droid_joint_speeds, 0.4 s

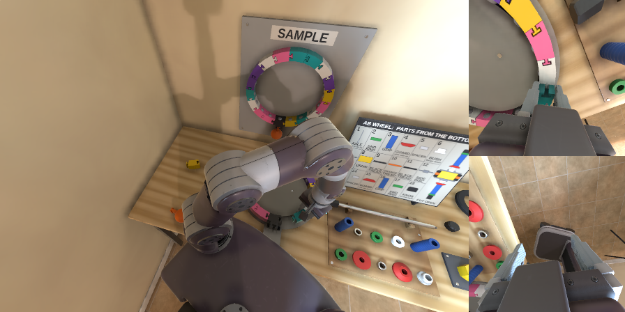R joints 55 12 22 135 1 11 9, 197 -383 835, 0 0 -100, -90 -43 0, 94. L joints -33 25 38 93 1 24 15, 366 -14 780, -1 0 -100, -30 -95 0, 31. Torso joints 629. Base. Head 40 54. Camera -3 45 1495, 45 38 -81, 64 -77 0

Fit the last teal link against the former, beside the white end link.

[0.00, 0.00, 0.00, 0.00, 0.00, 0.00, -0.01, 0.00, 0.00, -0.03, -0.01, 0.02, 0.01, 0.02, -0.01, 0.45, 0.001, 0.000, 0.000, 0.000, 0.00, 0.00]
